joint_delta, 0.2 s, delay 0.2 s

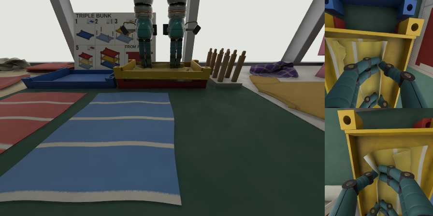R joints 113 27 -75 45 -91 87 41, 660 -48 60, 5 0 -100, -100 -1 -5, 0, tips 0 -9 145, 12 7 144, -12 6 144. L joints 115 30 -82 47 -85 84 42, 660 62 59, 5 0 -100, 100 0 5, 0, tips 0 8 145, 12 -6 144, -12 -6 145. Torso joints 397. Base. Head 0 32. Camera 187 0 144, 85 0 -53, 0 -100 0

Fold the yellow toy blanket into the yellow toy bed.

R513511504515506515507500t500503499i500496498m500497499 L513510504517505513510500t500498499i500503498m500504498 B500500500
